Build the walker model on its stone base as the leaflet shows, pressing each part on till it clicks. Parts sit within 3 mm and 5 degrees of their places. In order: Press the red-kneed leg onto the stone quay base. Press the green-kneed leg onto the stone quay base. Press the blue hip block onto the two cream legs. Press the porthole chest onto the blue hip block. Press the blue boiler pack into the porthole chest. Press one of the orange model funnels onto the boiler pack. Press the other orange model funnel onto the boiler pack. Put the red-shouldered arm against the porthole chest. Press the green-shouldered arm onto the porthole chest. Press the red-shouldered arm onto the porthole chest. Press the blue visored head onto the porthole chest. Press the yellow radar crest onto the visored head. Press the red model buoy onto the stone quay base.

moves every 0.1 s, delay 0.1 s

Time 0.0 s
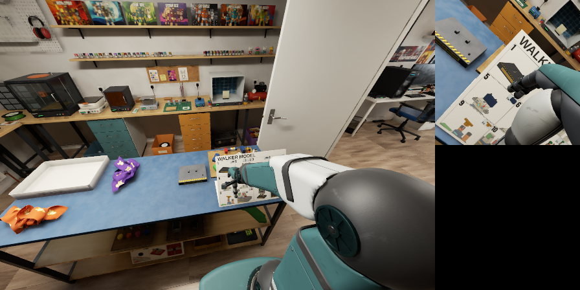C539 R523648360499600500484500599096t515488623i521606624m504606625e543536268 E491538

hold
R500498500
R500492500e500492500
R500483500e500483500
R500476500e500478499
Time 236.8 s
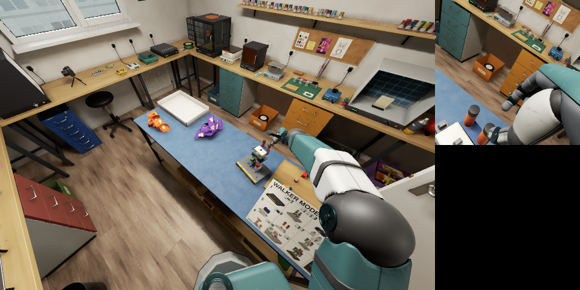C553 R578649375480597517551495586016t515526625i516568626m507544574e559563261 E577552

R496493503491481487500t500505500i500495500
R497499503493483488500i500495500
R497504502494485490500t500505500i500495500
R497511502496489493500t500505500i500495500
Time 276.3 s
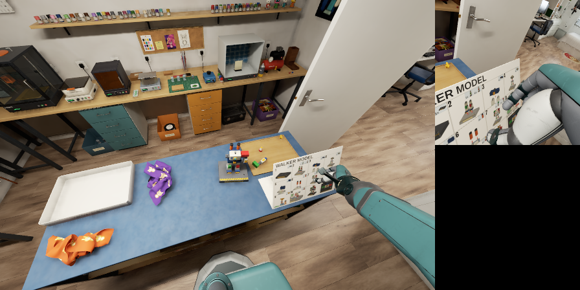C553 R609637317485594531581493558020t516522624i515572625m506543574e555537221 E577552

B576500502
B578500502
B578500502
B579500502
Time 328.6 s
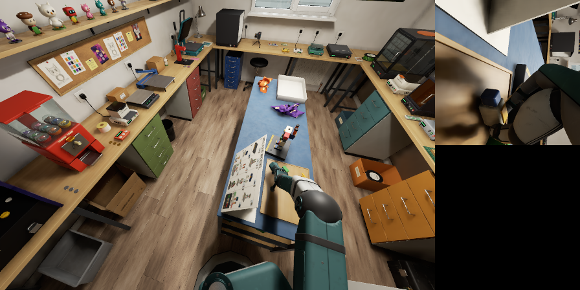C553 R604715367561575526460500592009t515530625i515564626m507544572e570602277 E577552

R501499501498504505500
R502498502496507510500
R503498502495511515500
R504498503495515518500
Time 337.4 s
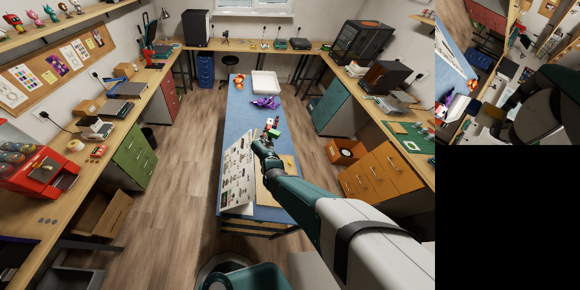C553 R558623351562533571425501566008t515531624i515563625m507545563e546540233 E577552

B458502440
B456503437
R501500500 B453503432
B451503430
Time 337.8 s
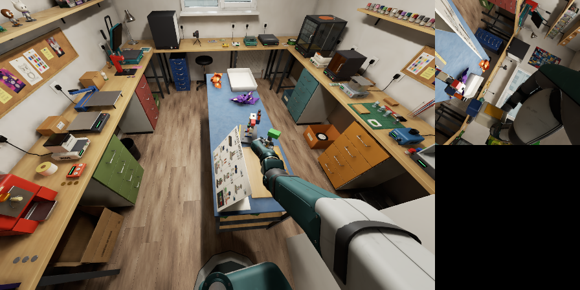C553 R558623351562533571425501566008t515531624i515563625m507545563e547540234 E577552

R501500500500500500500 B448504427
B446504423
B444504422
B443504420
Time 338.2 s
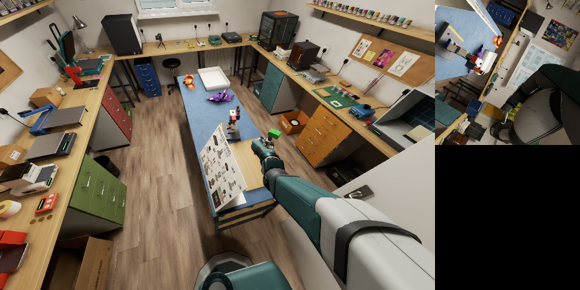C553 R559623351562533571425501566008t515531624i515563625m507545563e547540234 E577552

B442505416
B441505415
B439505414
B438505413
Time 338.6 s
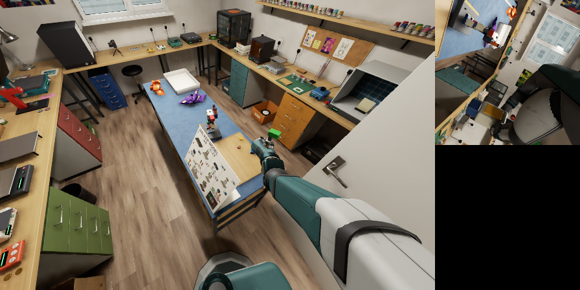C553 R558623351562533571425501566008t515531624i515563625m507545563e547540234 E577552

B437505411
B437506411
R501500500 B437506410
B438506411
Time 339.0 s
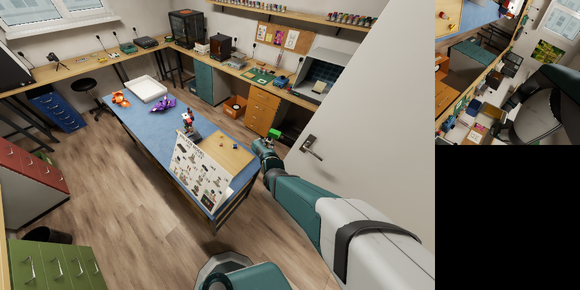C553 R559623351562533571425501566008t515531624i515563625m507545563e547540234 E577552

B438506413
B438506413
B438505414
B440505416
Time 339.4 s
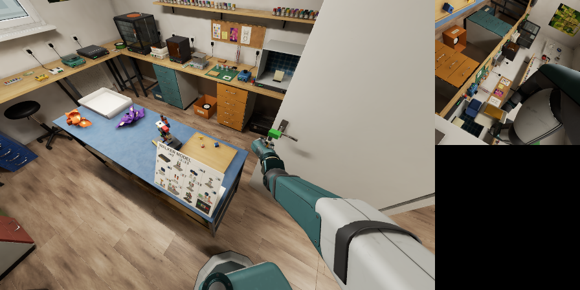C553 R559623351562533571425501566008t515531624i515563625m507545563e547540234 E577552

B441505416
B442505417
B443505420
B445505422
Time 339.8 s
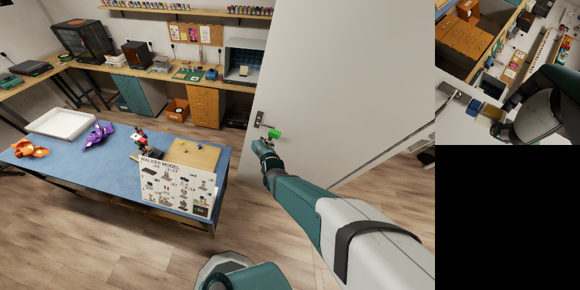C553 R559623351562533571425501566008t515531624i515563625m507545563e547540234 E577552

R500500500 B447505425
B450504430
Rt501512497i502489497 B452504434
B454504437
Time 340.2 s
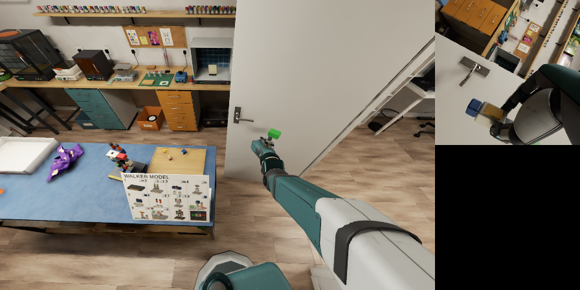C553 R559623350562533571425501566008t515531624i515563625m507545563e547540234 E577552

B456503441
R500500500 B459503446
B462503450
B465502454
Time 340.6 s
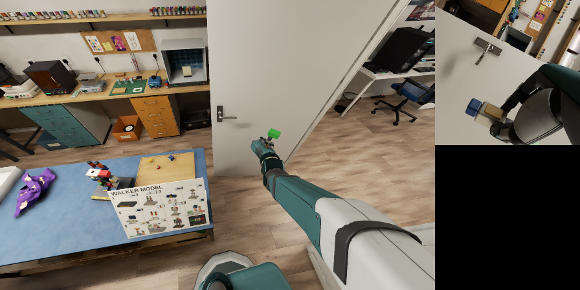C553 R559623350562533571425501566008t515531624i516563625m507545563e547540233 E577552

B469502460
B472502464
R500500500 B475501469
B478501476
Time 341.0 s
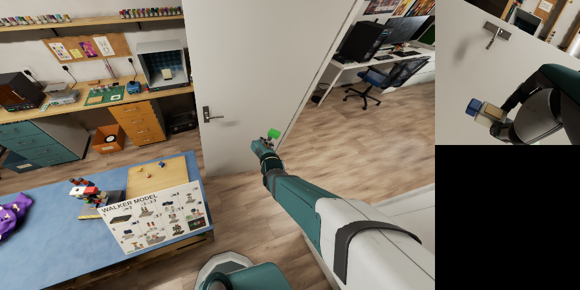C553 R558623350562533571425501566008t515531624i516563625m507545563e546540233 E577552

B482501479
B485501482
R501500500 B489501486
B492501491
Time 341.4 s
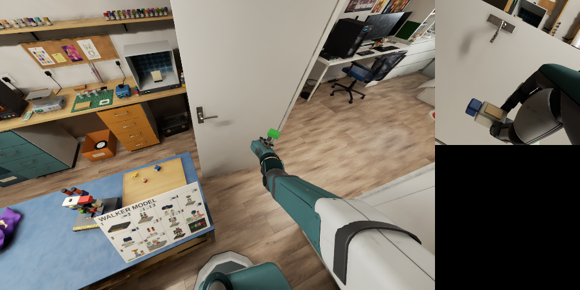C553 R558623350562533571425501566008t515531624i516563625m507545563e546540233 E577552

B496501494
hold
hold
hold
